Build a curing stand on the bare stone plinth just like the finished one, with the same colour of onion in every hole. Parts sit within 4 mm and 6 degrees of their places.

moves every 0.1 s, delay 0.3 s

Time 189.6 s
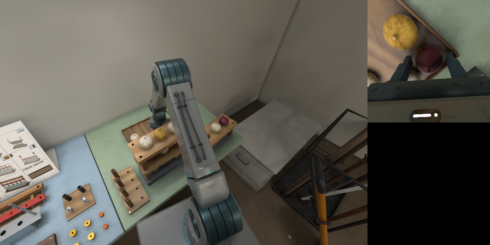C547 R472685401500600500599500485067e496558351

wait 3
R500490500
R501479501
R507467503
R515461506
R526457508
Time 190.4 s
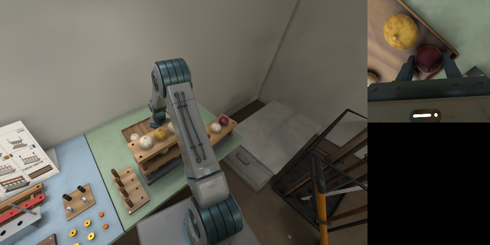C547 R472684401500600500599500485053e496557350

R535457508
R543460503
R546464497
R547468489
R548472482
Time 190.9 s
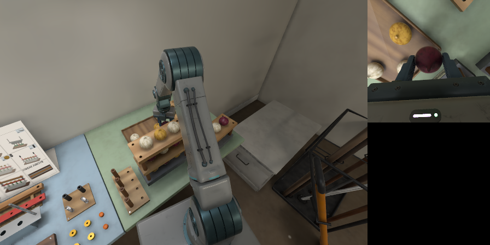C547 R481665404500600501599501485053e505546344

R549477475
R549482471
R547487467
R547492466
R546498466
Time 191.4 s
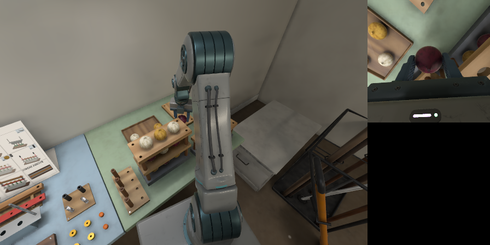C547 R505650398500600501599501485053e518534331

R544504468
R535508475
R524510483
R512507492
R504503497
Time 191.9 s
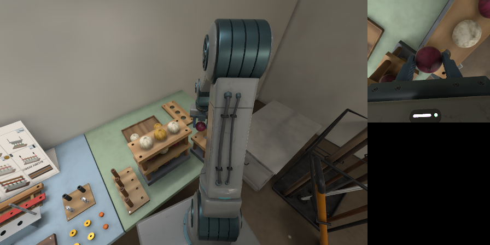C547 R528647381500600501599500485053e526526318

hold
hold
hold
R500506501
R499512501
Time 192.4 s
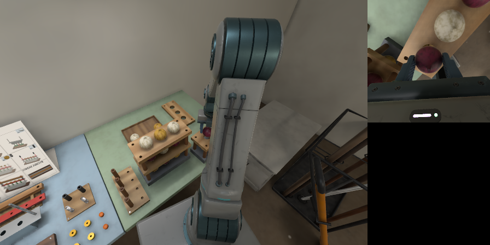C547 R535650377500600500599500485053e529526317

R499514501
R500511500
R500507499
R500504499500500500514
hold
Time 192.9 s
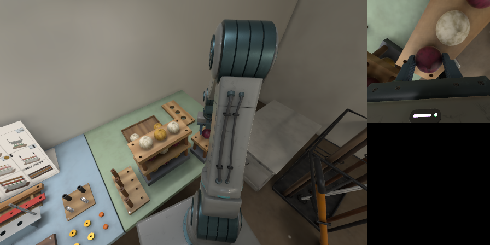C547 R534654377500600500599500485053e529527320

hold
hold
hold
hold
R500486500
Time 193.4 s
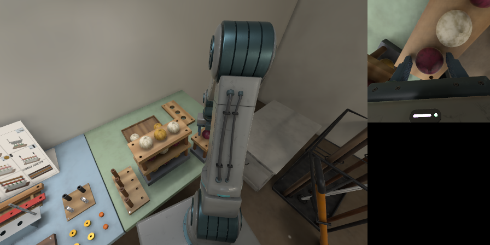C547 R534655377500600500599500485067e529528321

R500471500
R500459498
R498457494500500500470
R494456487
R489458478
R481464469
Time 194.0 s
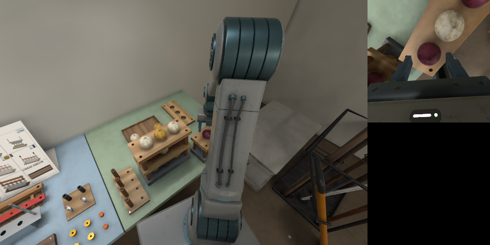C547 R534646377500600501599500485067e528525314

R474472462
R468481458
R466487457
R463492458
R461495459
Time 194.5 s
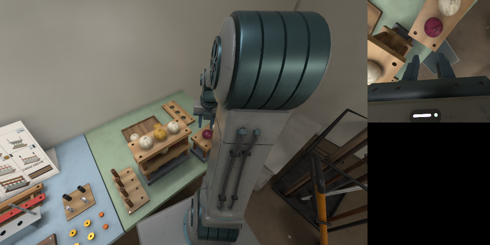C547 R527627365500600501599500485037e525519291

R459499459e496502465
R458501461e497503469
R457504463e498504475
R455506464e501503482
R454508466
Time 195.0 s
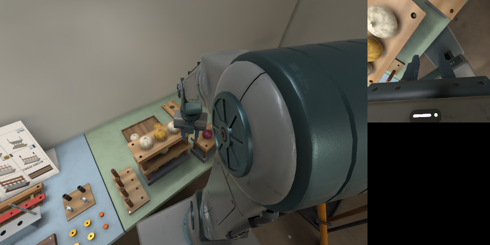C547 R508623344500600501599500485037e523518270

R453510468
R453513470
R452515471
R451518474
R450521477
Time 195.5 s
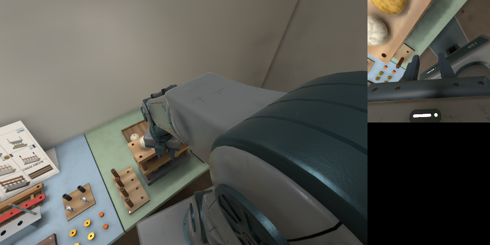C547 R486626327501600501599499485037e523519262

R451525482
R451528486
R453533491
R454537495
R460541501
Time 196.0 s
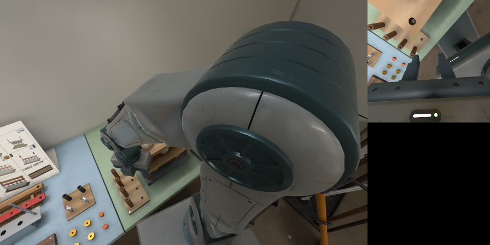C547 R463635314501600501599499485037e518518278

R466543506
R477538509
R487530508
R495517505
hold
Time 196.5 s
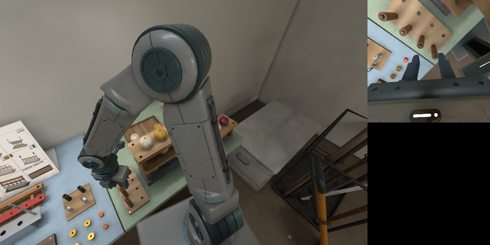C547 R442653312500600499599500485037e499527310

hold
hold
R499510501
R499521501
R499530500
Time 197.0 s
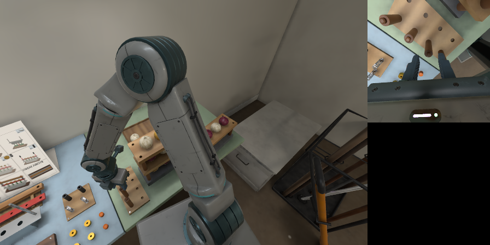C547 R439661314500600499599500485037e491531316

R500530500
R501525500
R501517500
R500508500
hold
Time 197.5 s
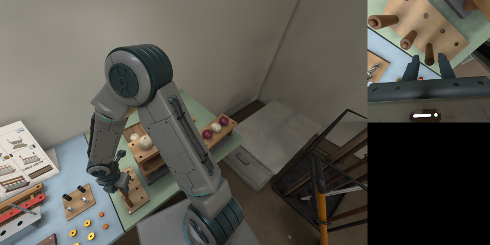C547 R439671314500600499599500485037e484536318

hold
R501500500500500501473
hold
R500500500
hold
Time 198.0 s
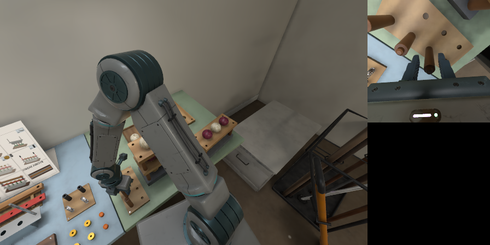C547 R439676314499600499599500485037e480539319

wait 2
R500490500
R501479500
R502466500
R505458499e535479491
R510451498e543475484
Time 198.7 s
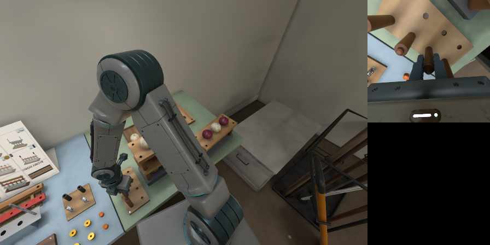C547 R439675314499600499599501485018e481538318

R517448498e547474473
R526449499e549474461
R533453500
R541461504
R546467507
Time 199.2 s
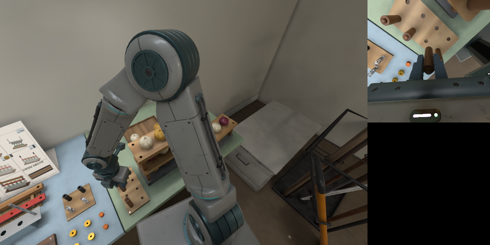C547 R442654314498600500599502485018e499527311

R549474511
R551478515500500499500
R552483519
R552486523
R552489526
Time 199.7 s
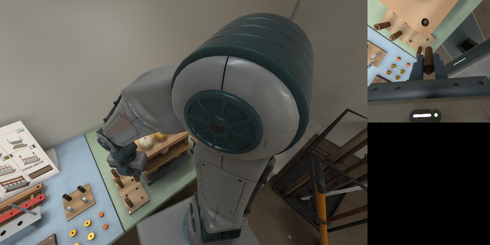C547 R463635317498600500599502485018e517518278

R552492528
R551494530
R550495531
R549496533
R549497535
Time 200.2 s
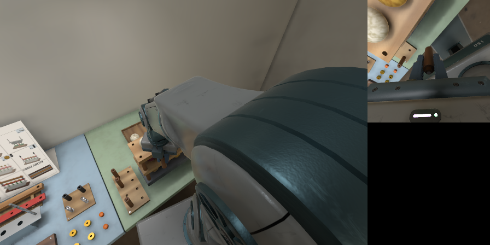C547 R488628328499600500599501485018e520519262

R548498537
R547499537
R547499538
R546500538
R545500539
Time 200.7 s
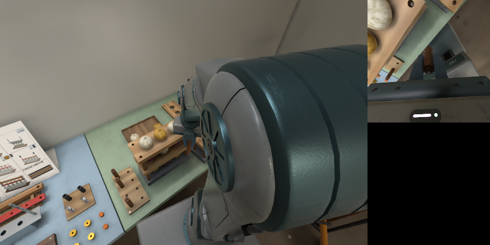C547 R512626344499600500599501485018e521518271

R545500540
R544500541
R543501541
R542501541
R542502541
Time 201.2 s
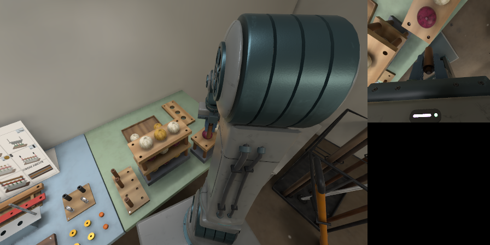C547 R535626362499600500599501485018e526518289

R542503542
R541505542
R539509540e524519538
R536514537
R530522530
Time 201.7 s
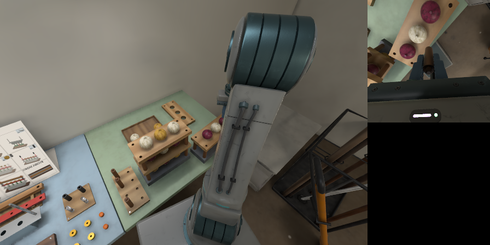C547 R556626383500600500599501485018e534523310

R521528522
R512530512
R505526505
R502516502
R500507500
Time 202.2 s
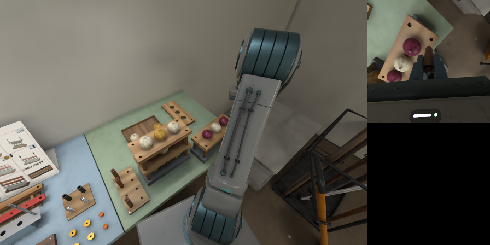C547 R572635399499600500599501485018e544533327

hold
hold
hold
R499501500
R499503500
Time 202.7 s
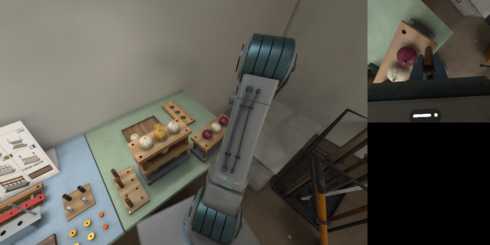C547 R574642401500600501599500485018e546536331

R499505500
R500506500
R500506500
R500506500
R500506500
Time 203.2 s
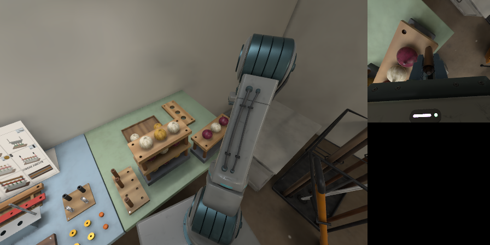C547 R573644401500600501599500485018e546536331

R500507500
R500505500
hold
hold
R500501500500500500518
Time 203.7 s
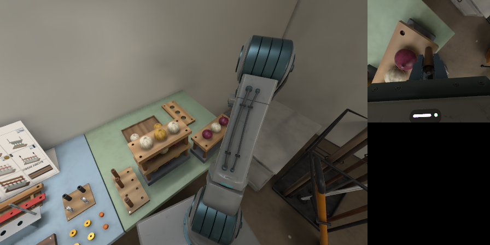C547 R574647401500600501599500485018e547538333

hold
R500501500
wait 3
R500485500
R499472499
R494467494
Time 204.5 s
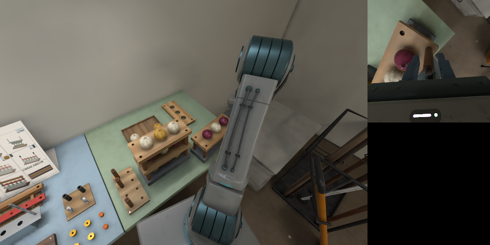C547 R574647401500600501599500485036e547538333

R487474487
R476478477
R467480467
R461482461
R459485460
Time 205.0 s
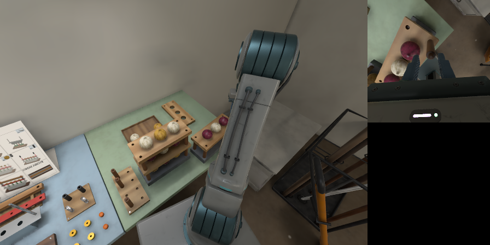C547 R571636398500600501599500485036e544533327

R458488460
R457490460
R457491459
R457493460
R456494460
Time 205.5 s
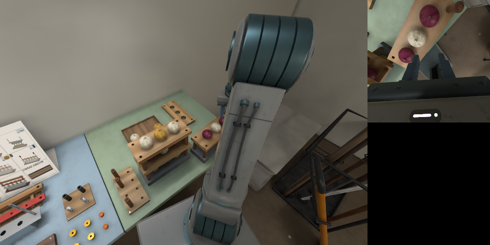C547 R553628380500600501599500485036e533522307

R455495461
R455496461
R455498462
R454500462
R454501463
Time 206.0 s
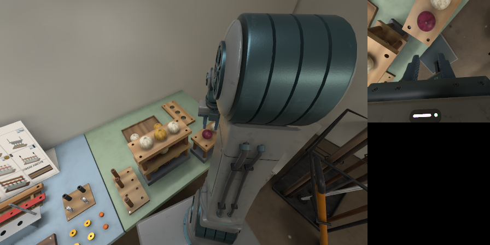C547 R531624361500600501599500485036e525518286

R454502463
R453504464e495504474
R452506465
R452508466
R452511466
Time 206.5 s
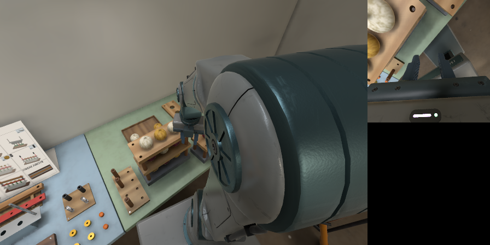C547 R508624342500600501599500485036e522518268

R452513467
R451516469
R451519471
R452523473
R453526474
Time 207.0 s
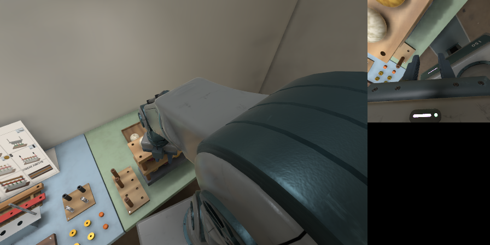C547 R484629325500600501599500485036e521519262

R454530476
R455534479
R459540482
R465544485
R477540489
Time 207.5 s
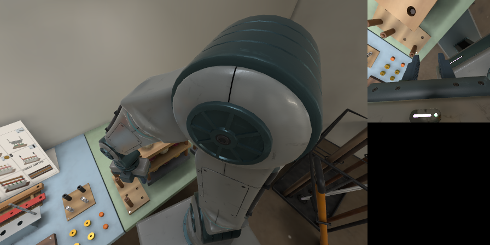C547 R461640311500600501599500485036e516518283

R487532494
R496518499
R499507500
hold
R500500500
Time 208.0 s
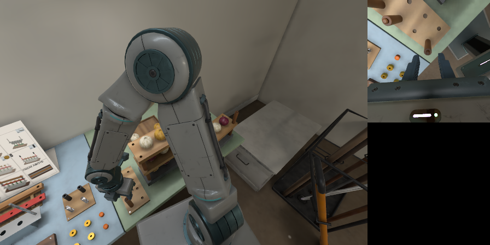C547 R447659304500600499599500485036e497528310

hold
hold
R500510500
R500521500
R500529501
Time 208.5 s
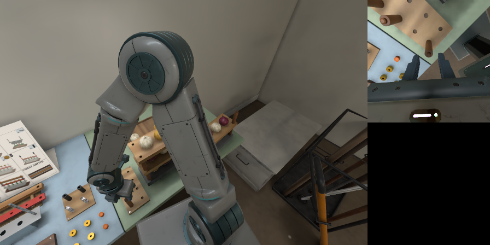C547 R447661304499600500599501485036e495528311

R500530501
R500525500
R500517499
R500508500
hold
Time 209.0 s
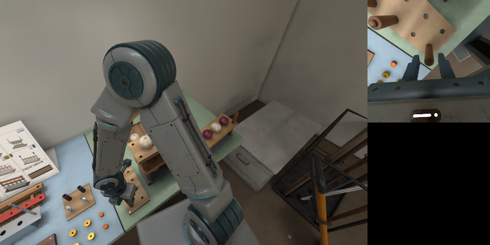C547 R447671304499600499599500485036e485533313

hold
R500499500500500500473
hold
R500500500
hold
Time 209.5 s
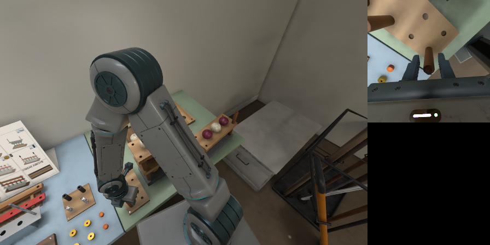C547 R447676304499600499599500485036e480536313

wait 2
R500490500
R501479501
R505467503
R510460505
R518454510e556475487
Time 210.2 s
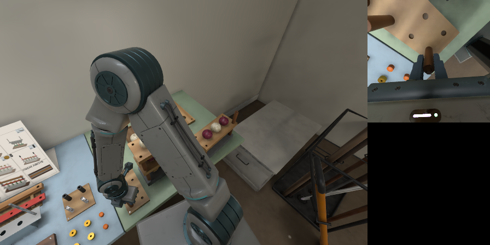C547 R447675304499600499599500485018e482535313

R527453515
R534457520
R537462522e540480437
R539466524
R540467526
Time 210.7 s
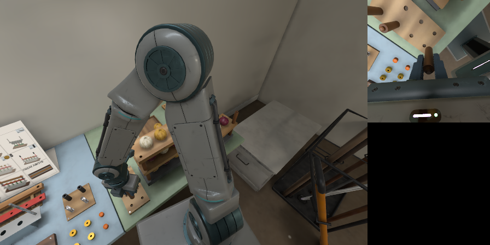C547 R453654308499600500599501485018e505524307

R542469528
R543472530
R544475532
R544476533
R544478535
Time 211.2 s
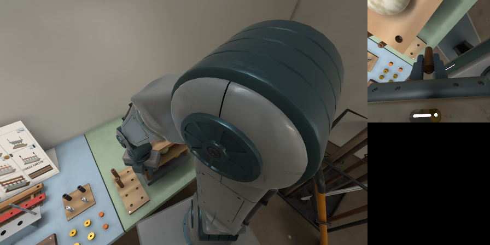C547 R473637321499600500599501485018e517518273

R545480536500501499500
R545483538
R545485539
R544486540
R544488541
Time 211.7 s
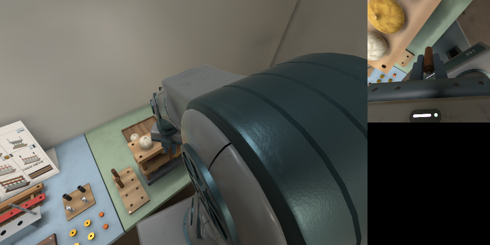C547 R494625337499600500599501485018e518519266

R543490542
R542492543
R541494543
R540496544
R540498545
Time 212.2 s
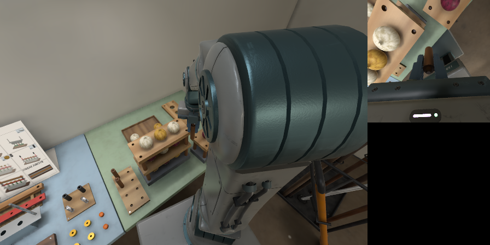C547 R516619356499600500599501485018e521518279

R539500545
R538503546
R536506546
R534510547e523517544
R533514547
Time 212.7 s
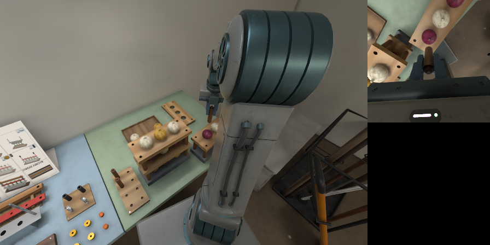C547 R536617378499600500599501485018e529520299

R531520546
R528526544
R523535537
R518541529
R510539518
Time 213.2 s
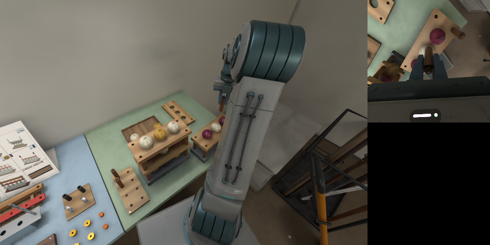C547 R553622401499600500599501485018e540529321

R504532510
R500519503
hold
hold
hold
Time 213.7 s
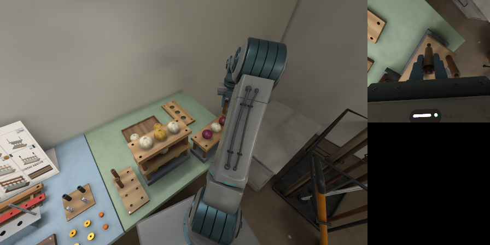C547 R561640414500600500599500485018e546541337

hold
R500500500
R500502500
R500504500
R500506500
R500506500
R500506500
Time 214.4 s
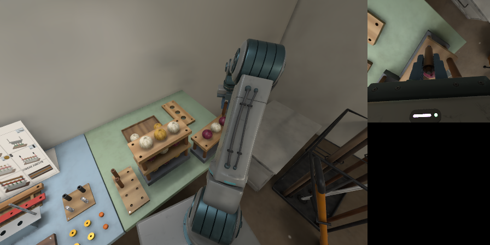C547 R561642414500600500599500485018e546541338

R500506500
R500506500
R500505500
R500503500
hold
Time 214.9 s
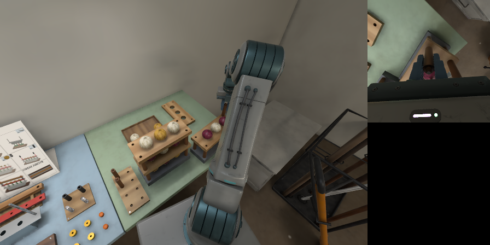C547 R561645414500600500599500485018e547542339

hold
R499501500500500500518
hold
hold
hold
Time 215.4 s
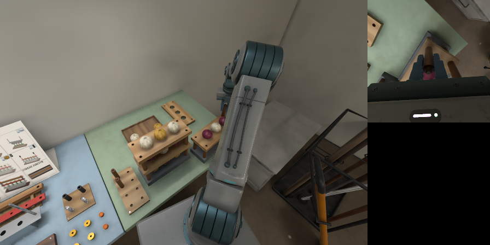C547 R561647414500600500599500485021e547543339

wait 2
R500485500
R499471499
R494465497
R486470494
R471475489500499500500
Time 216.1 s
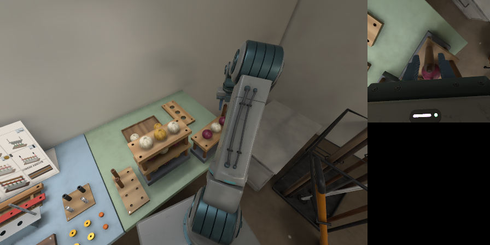C547 R561644414500600500599500485036e546542339

R458479484
R448485480
R445490480499499500500
R444494480
R444495479
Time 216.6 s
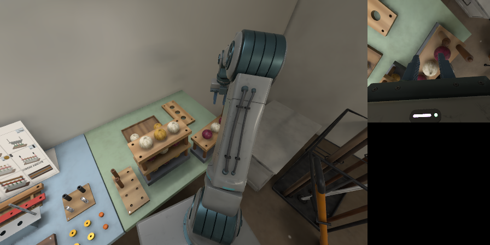C547 R548630409500600501599500485036e540534331

R444495478
R444496478500499501500e486492485
R445497479
R446497478500499500500
R445497477
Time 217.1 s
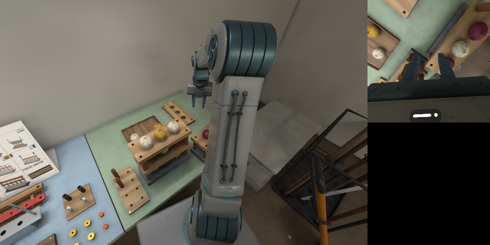C547 R520627399500600500599500486036e529528322

R445497475
R446497475
R447497473500499501500
R447497472
R448496470
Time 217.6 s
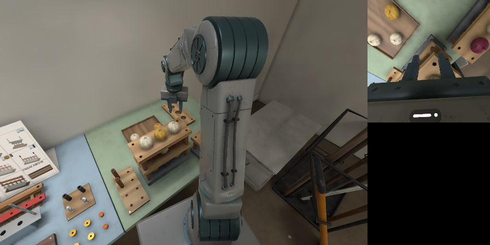C547 R493625387500600501599500488036e521525315

R450497468500499500500
R451498467
R452499464
R454499462
R456501459499499500500
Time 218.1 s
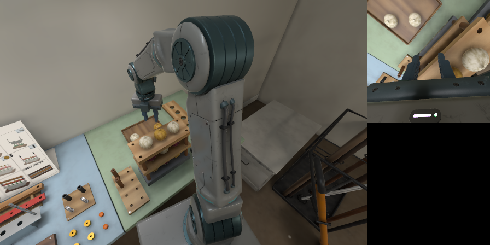C547 R466624373500600501599501489036e514524310

R459503457
R463508455500499501500
R467513453500499501500
R473521453
R477529455500499500500
